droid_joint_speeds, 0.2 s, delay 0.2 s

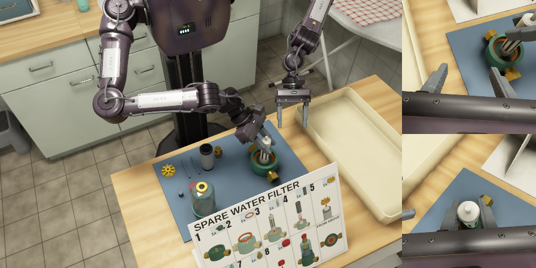R joints 61 27 -76 103 -44 -42 -86, 536 76 132, 55 45 -71, 63 -77 0, 29. L joints 59 78 -83 129 -26 -30 -89, 484 193 126, 64 -30 -71, -41 -91 0, 70. Torso joints 759. Base. Camera 1099 -322 1046, -60 19 -78, 38 92 -7

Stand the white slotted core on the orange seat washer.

[0.00, 0.00, 0.00, 0.00, 0.00, 0.00, 0.00, 0.48, 0.00, 0.00, 0.00, 0.00, 0.00, 0.00, 0.00, 0.36, 0.000, 0.000, 0.000, 0.00]
